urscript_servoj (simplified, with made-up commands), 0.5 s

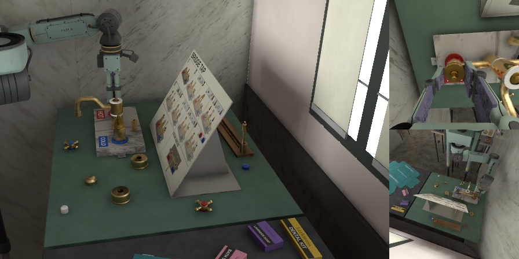R joints -106 88 79 121 -94 -101 169, 511 299 856, 0 0 -100, -8 -100 0, 39. Torso joints 618. Base. Camera 427 -1116 1456, 22 86 -46, 97 -24 2
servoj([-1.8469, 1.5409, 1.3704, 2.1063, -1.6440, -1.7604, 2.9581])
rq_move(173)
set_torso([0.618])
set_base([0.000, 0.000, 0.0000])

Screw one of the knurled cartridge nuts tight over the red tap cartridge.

servoj([-1.8470, 1.5412, 1.3706, 2.1063, -1.6442, -1.7601, 2.9411])
rq_move(140)
